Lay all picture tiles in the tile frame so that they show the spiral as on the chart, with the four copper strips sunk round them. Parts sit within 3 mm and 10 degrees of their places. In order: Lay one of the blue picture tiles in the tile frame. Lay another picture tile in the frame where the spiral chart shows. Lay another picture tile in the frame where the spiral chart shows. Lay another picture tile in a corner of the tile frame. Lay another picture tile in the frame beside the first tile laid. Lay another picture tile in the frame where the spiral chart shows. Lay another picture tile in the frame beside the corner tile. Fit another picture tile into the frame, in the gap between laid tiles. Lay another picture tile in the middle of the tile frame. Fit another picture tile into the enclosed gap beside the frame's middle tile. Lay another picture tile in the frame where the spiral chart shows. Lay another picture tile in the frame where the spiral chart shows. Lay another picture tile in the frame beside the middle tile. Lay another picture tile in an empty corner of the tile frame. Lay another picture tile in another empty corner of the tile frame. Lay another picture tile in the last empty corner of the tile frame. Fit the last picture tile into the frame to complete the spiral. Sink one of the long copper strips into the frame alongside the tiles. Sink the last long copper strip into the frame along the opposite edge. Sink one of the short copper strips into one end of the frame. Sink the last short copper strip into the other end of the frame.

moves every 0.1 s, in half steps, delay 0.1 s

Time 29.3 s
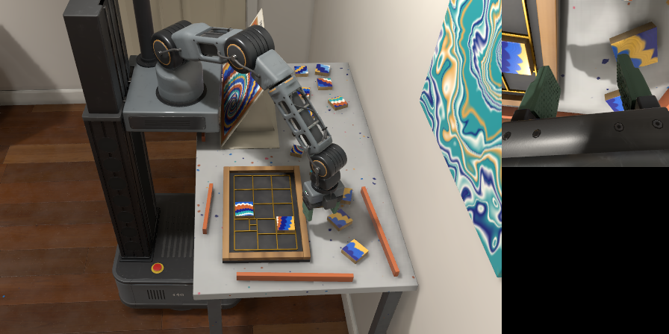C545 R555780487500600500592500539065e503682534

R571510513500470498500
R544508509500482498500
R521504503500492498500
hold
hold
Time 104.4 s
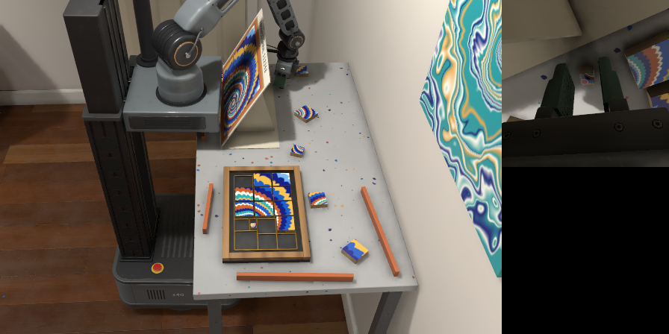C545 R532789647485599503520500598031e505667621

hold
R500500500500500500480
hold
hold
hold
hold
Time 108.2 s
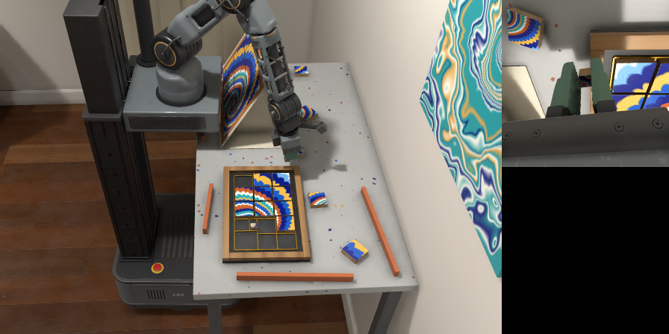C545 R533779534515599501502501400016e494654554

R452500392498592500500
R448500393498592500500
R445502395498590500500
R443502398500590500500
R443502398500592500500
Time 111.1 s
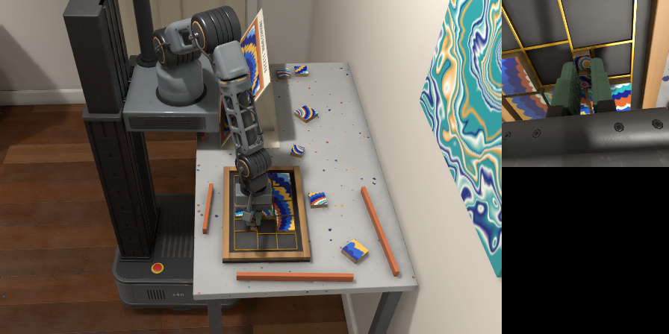C545 R507786483501599485400501498017e483666530

hold
hold
hold
R500486500
R502474502500500500530
R508472515500502500500
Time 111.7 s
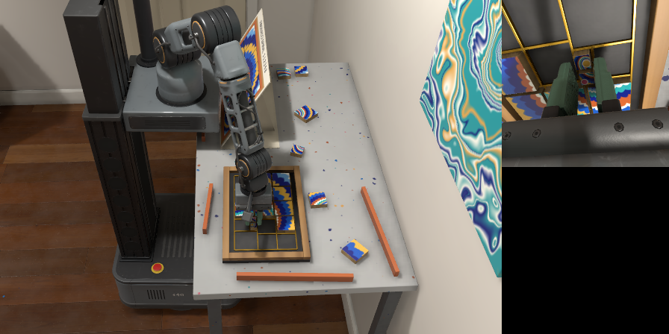C545 R507784483501599484400501498022e482664531

R516478534502506500500
R528488562504510499500
R540496587506514499500
R549500604506518499500
R552500611508520499500
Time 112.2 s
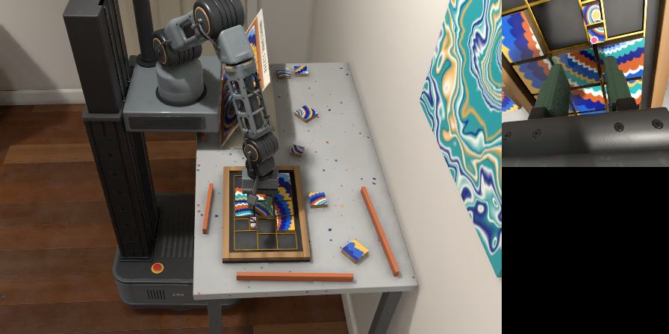C545 R513780495501599487400501504045e485659538

R553500613508520497500
R553500615508520497500
R555500613508520499500
R555500613508520499500
R553500613508520499500
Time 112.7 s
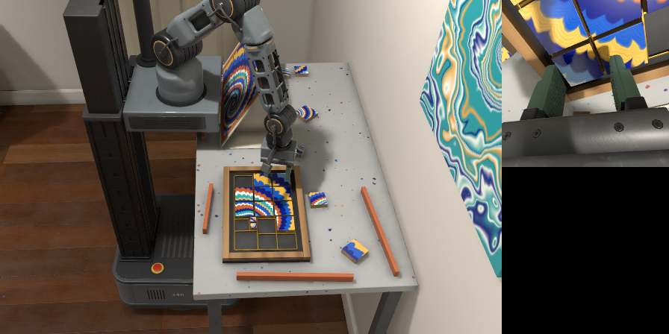C545 R527780525500600492403502523052e495656552

R553502615508520499500
R552504607506518499500
R548508598506516499500
R536510575506514499500
R524510549
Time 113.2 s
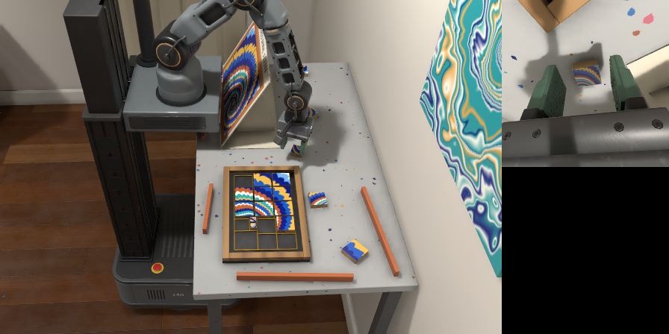C545 R541781556500600498408501540052e504657569

R512506522504504499500
R505502505502502500500
R500500500
hold
R500502500
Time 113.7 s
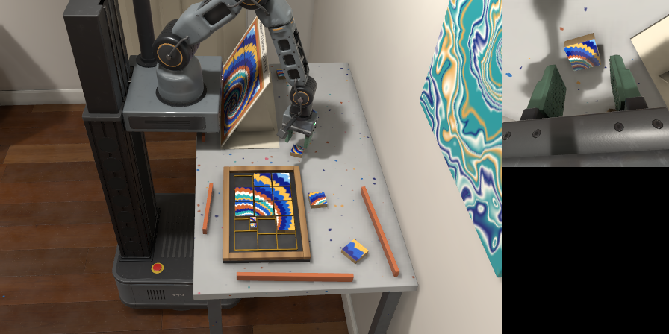C545 R543782560500600500410500543052e506657570

R500514498500504500500
R500530498500508500500
R500536498
R500532498
R498522500
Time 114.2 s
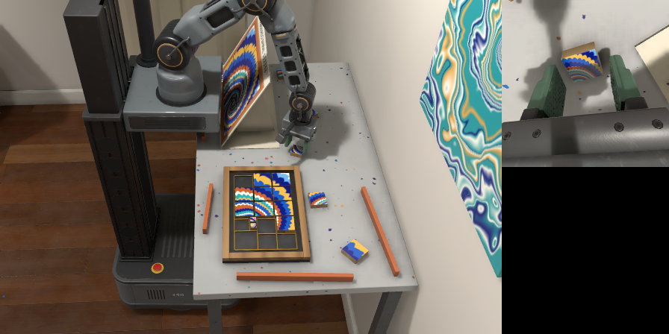C545 R543788560500600500411500546052e509661569

R498512500
R500504500
hold
R502500500500502500480
hold
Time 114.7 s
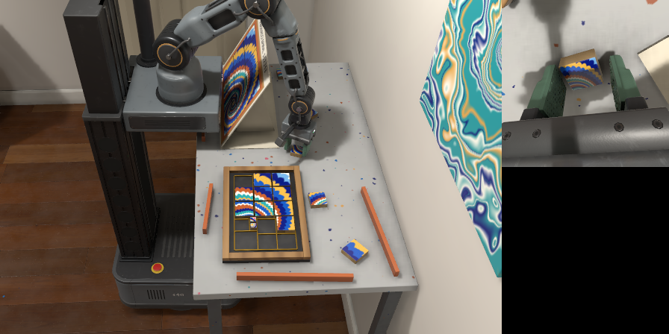C545 R543790560500600500411500546052e511663568

R500500500500500500500
hold
hold
hold
hold
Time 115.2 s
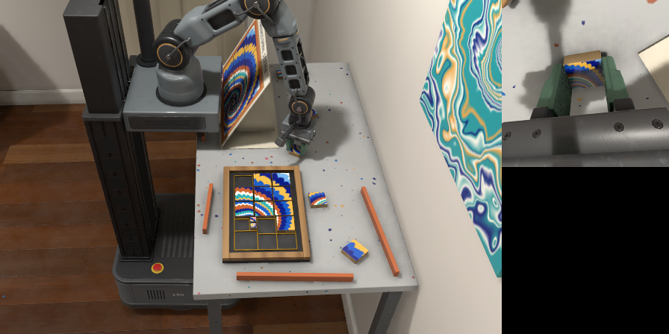C545 R543790560500600500411500546037e511663568

hold
R500500500500500500494
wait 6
R500482500
R500464498
R492452485500506500500
R480452467500514500500
R466466439500524500500
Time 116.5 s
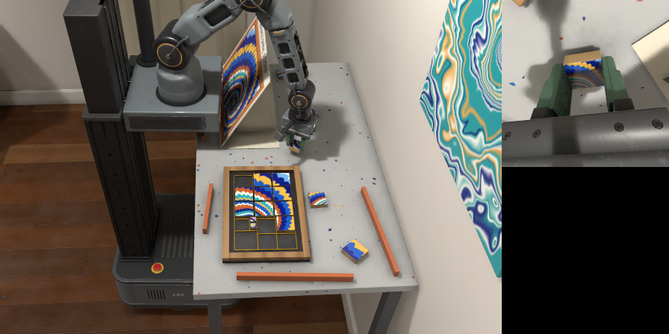C545 R541783558500600500413501549037e507659569

R450482413500534500500
R441494396500542500500
R438498388500544502500
R435502387500544502500
R435502387498546500500
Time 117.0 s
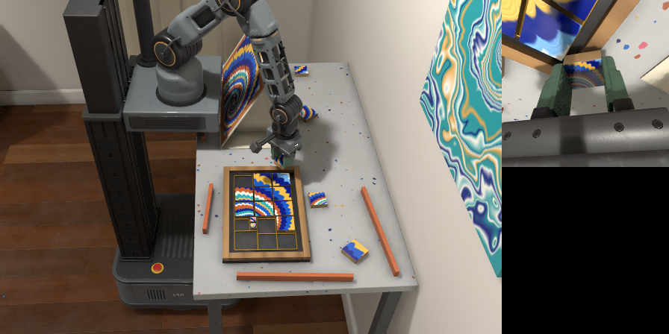C545 R528779533500600501434500575037e496655556

R435500387498546500500
R435500387498544502500
R435502385498544502500
R435504387498546500500
R438506390498544500500
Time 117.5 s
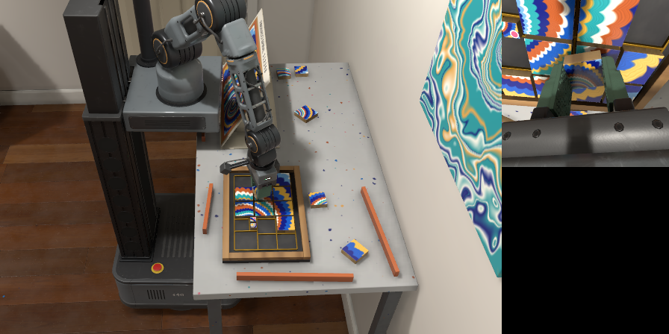C545 R511779503500600500470500595037e485658540

R443508400500540500500
R460510425500530502500
R474510453498518502500
R488508478498508500500
hold
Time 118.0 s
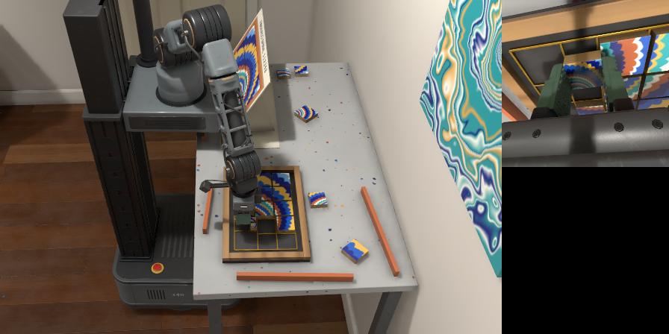C545 R499782483500600500497500600037e477665528

hold
hold
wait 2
R500506500
R500514500
R500518500
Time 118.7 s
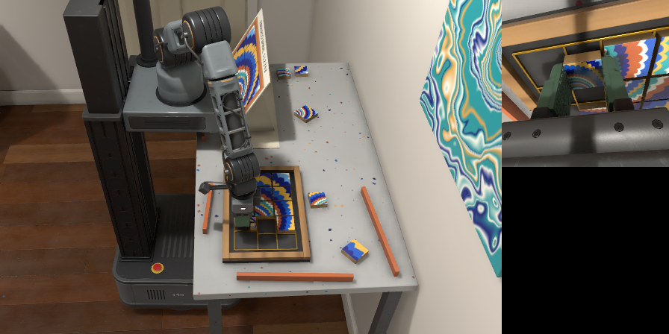C545 R499783483500600500497500600037e478666528

R500518500
R500514500
R500508500
R500504500
hold
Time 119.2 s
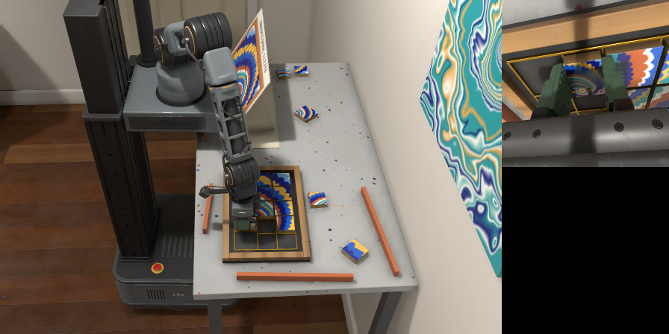C545 R499786482500600500497500600037e478667526

hold
hold
R500500500500500500510
R500500500500500500506
hold
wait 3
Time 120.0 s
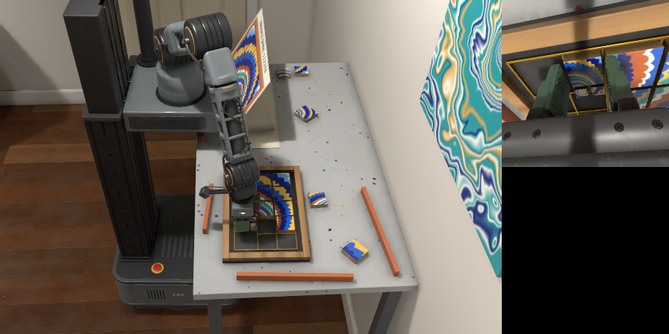C545 R499786482500600500497500600043e478668526

hold
hold
R500486500
R503472504500498500519
R509468517500492500500
R518474534500480500500
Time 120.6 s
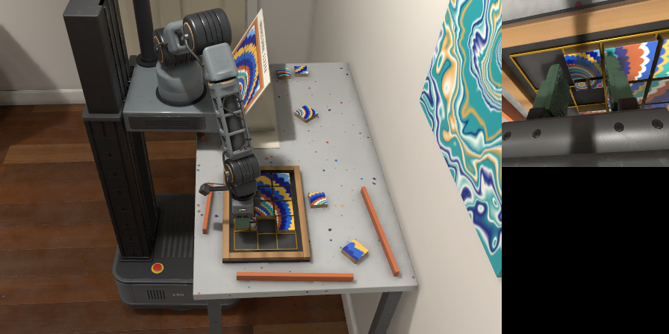C545 R500783483500600500496500600043e478666527

R534484563498462502500
R549494591501446504500
R558498610501438504500
R559498616501436504500
R558498620503434504500
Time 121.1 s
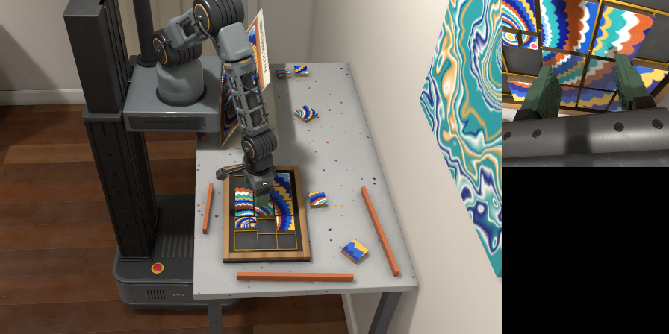C545 R511780504498600499455500589062e484659538

R556500621503434504500
R554500621505434503500
R554500623505434503500
R551500626505436503500
R549500626505436503500
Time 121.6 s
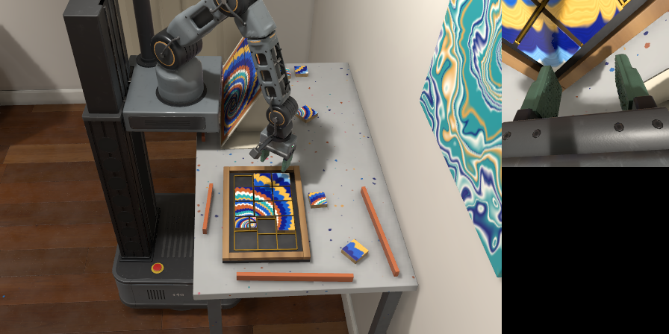C545 R525780537495600498412496548062e495654555

R545500627505436503500
R543500627505436503500
R539500627507436503500
R537500630507436503500
R533500630507436503500
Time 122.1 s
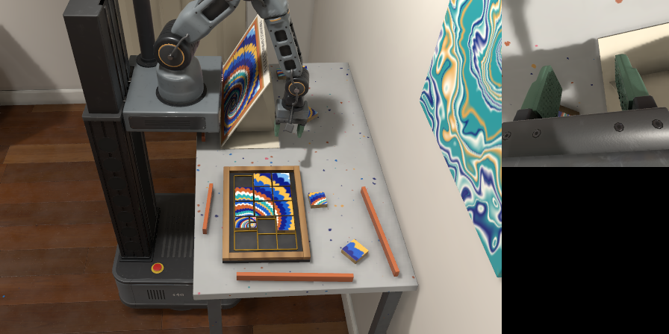C545 R536780570492600498401492491062e503654575

R529502633507436505500
R523502632509436505500
R519500633509436505500
R514500636509434505500
R510500636509434505500
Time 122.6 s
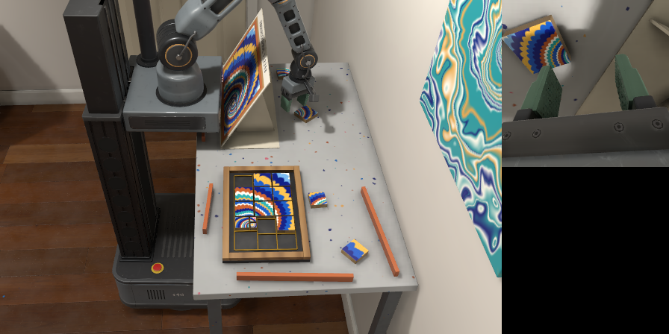C545 R542780609489599497427490432062e506658599

R503500635509434505500
R497500634511434504500
R491502635511434504500
R487502634511434504500
R482504628511438504500
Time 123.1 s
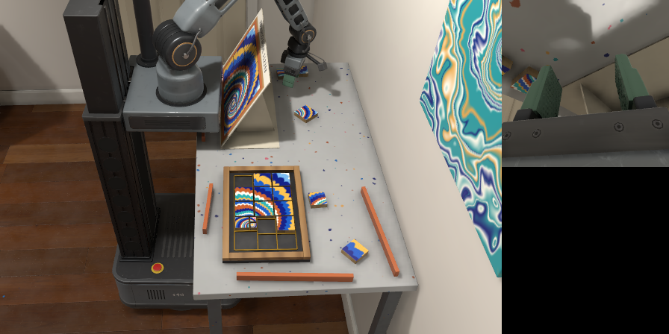C545 R541780641487599497473494404062e505662614

R478506617509442505500
R482508588507456503500
R487508557507472503500
R494504525504486501500
R499500508
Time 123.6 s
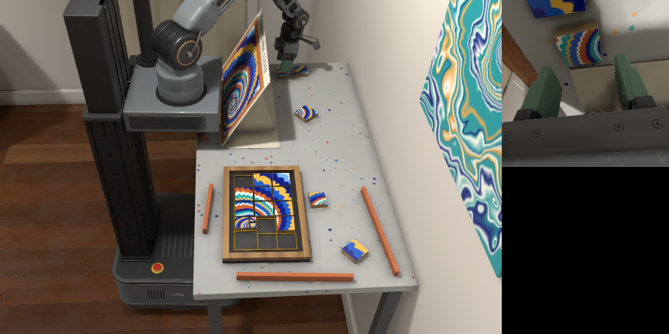C545 R536781664484599497513499401062e501669628

hold
hold
R498516498
R496530499500502500500
R494536499
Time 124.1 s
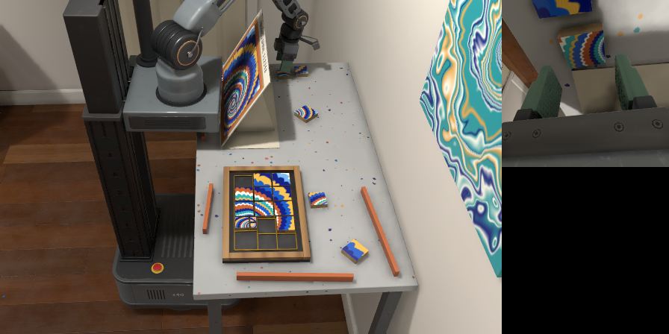C545 R535783664485599497514500401062e502670629

R496532501
R496522499
R498512500
hold
R500502500
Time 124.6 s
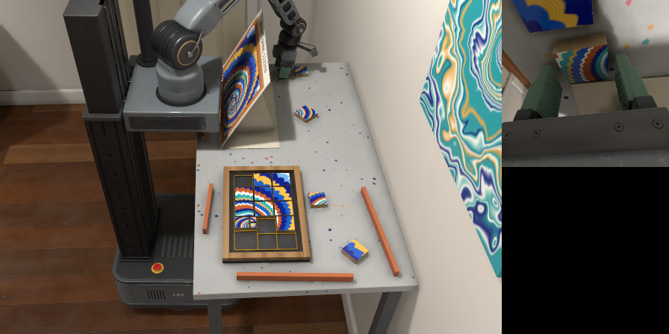C545 R534789664485599498513500401062e503674631

R500500498500500500480
hold
hold
R500500500
hold
hold
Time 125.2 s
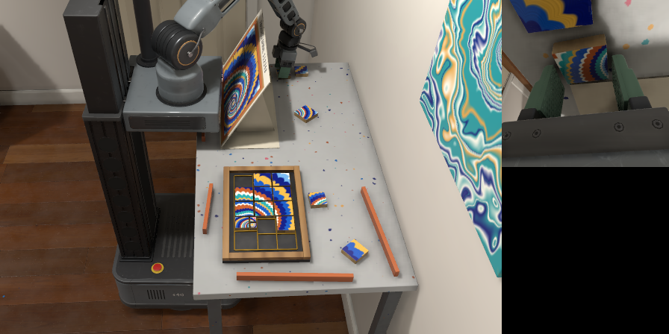C545 R534789664485599498513500401051e503674630

hold
hold
R500500500500500500494
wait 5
R500482500
R502464498
R508452485500506500500
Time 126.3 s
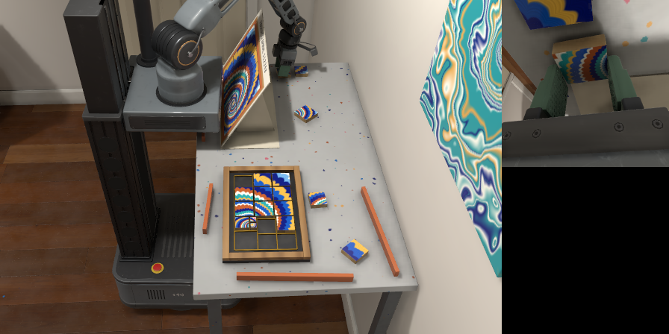C545 R535787664485599498513500401047e503673630

R517452467500514500500
R528464435500526500500
R533482406500536500500
R530494386500542500500
R523498377500544500500
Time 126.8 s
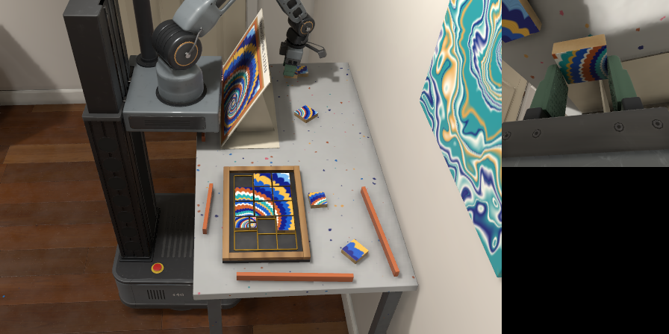C545 R541779648485599501492500400047e503665620

R510500373500544500500
R503500370498542500500
R495500371498538500500
R490500372498538500500
R486498373498536500500
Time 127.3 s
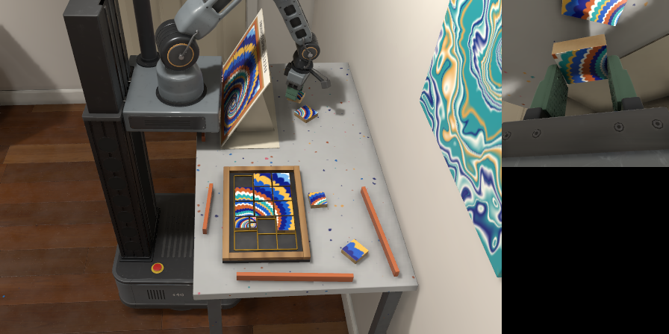C545 R542779614486599507455500411047e507658601

R482498373498534500500
R479500372500532500500
R477500372498532500500
R475500372498532500500
R473500373498530500500
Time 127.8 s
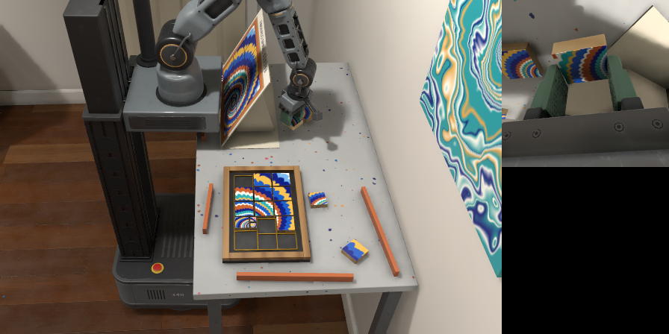C545 R537778577489599512427500431047e504654577

R472502375498528500500
R473502373498528500500
R473500373498528500500
R473500371500528500500
R473500373500528500500
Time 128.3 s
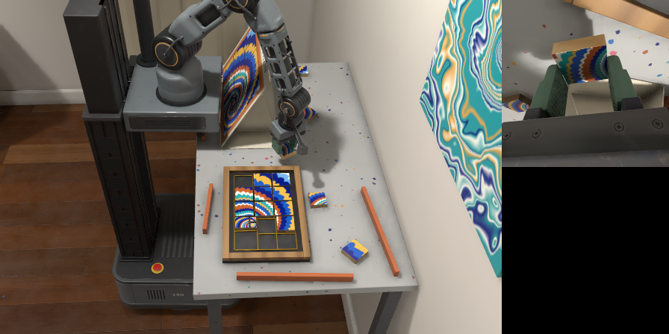C545 R530778547492599514413500450047e500655561

R473502373498528500500
R473502373498528500500
R473502373498528500500
R471502373498528500500
R471502373498528500500
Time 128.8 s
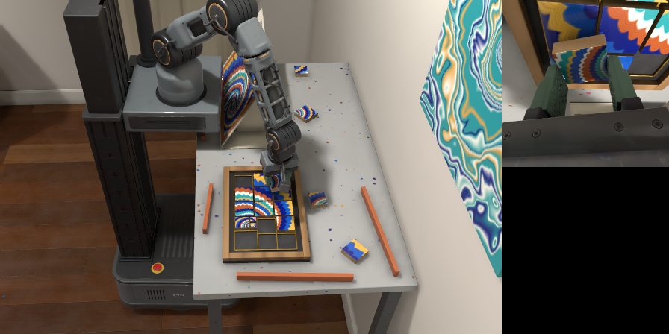C545 R523779513496599515403500475047e492660543

R472506377498526500500
R474510389500524500500
R480512416500518500500
R489510445498512500500
R496506474498506500500
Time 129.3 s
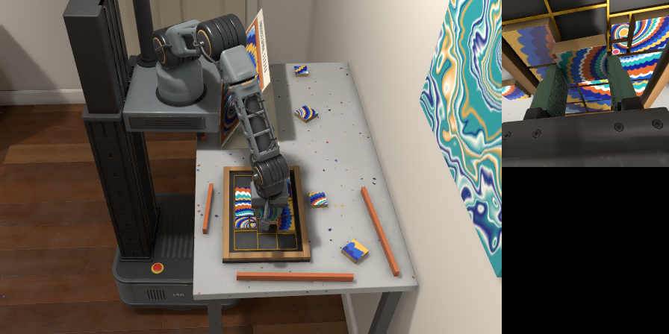C545 R516780486500599516400500496047e486670528

hold
hold
hold
R500508502
R500514502
R500518500
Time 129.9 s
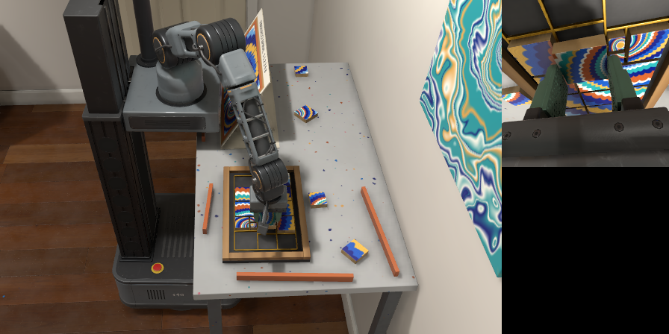C545 R516781484500599515400500497047e485672527

R502518500
R500514500
R500508500
hold
hold
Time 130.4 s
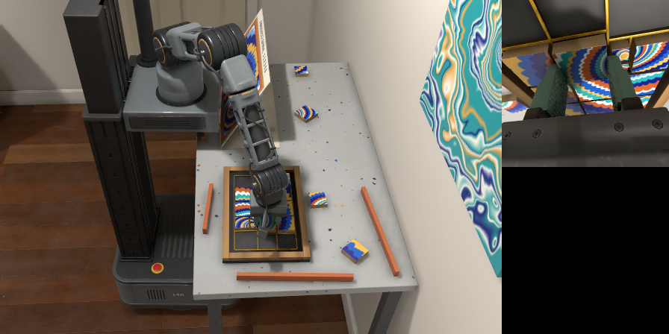C545 R516785484500599515400500497047e486675525

hold
R500500500500500502510
R500500500500500502506
R500500500500500500500
hold
hold
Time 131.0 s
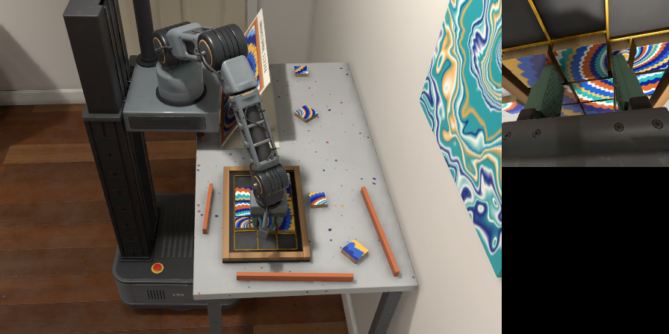C545 R516786484499599515400500497057e486675525

hold
hold
hold
R500486502
R501474504500500500509
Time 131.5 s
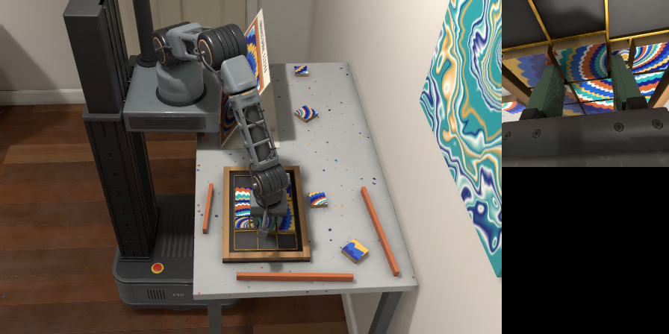C545 R516785484500599515400500497053e486675525

R505472517
R510478537498500500500
R519486568
R526494599498500500500
R531498619498498500500
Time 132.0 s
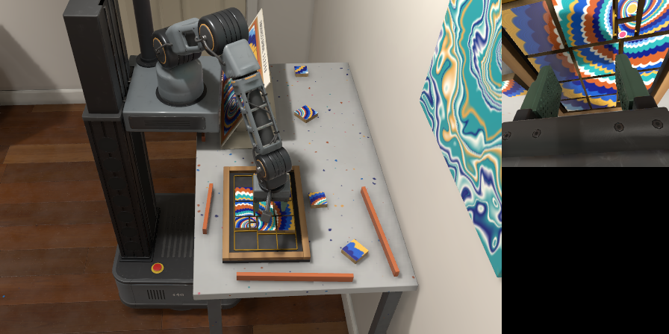C545 R519780495500599514400500497062e487668531

R534500626498498500500
R535500628498500500500
R533500628498500498500
R533498628498500498500
R533498628498498500500
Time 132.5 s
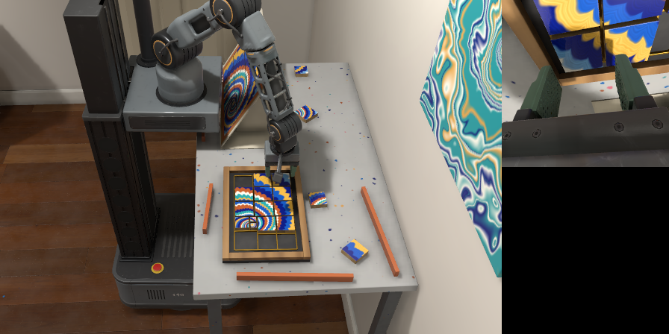C545 R528780531500599511400500497062e496657551

R535500628498498500500
R533500628498500498500
R531498629498500498500
R529500629498498500500
R529500629498498500500
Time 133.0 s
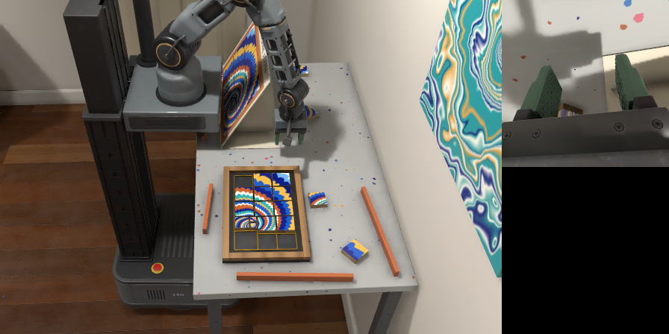C545 R536780562500600508400500496062e501654567

R531500631
R529500631498500498500
R527500631
R525500632498498500500
R525500630498498500500
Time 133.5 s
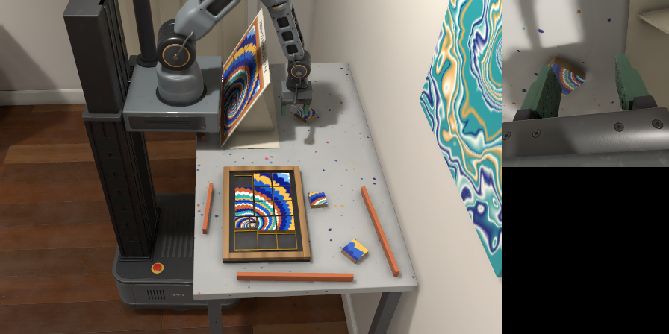C545 R542780596500600505400500495062e505654588

R525500632
R523500632498500500500
R521500632498498500500
R523502632498498498500
R524502634
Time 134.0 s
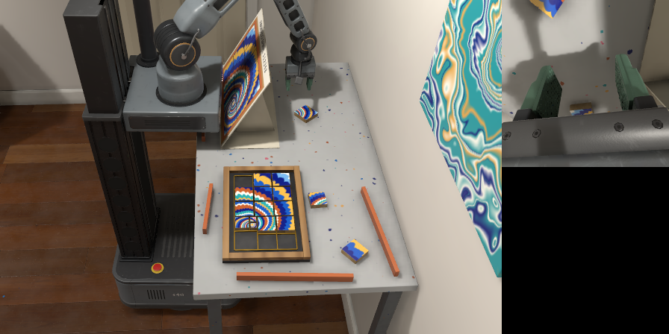C545 R548780631500600502400500494062e505659608

R523502632498498500500
R522504626
R520508614498500500500
R516510587
R511510557
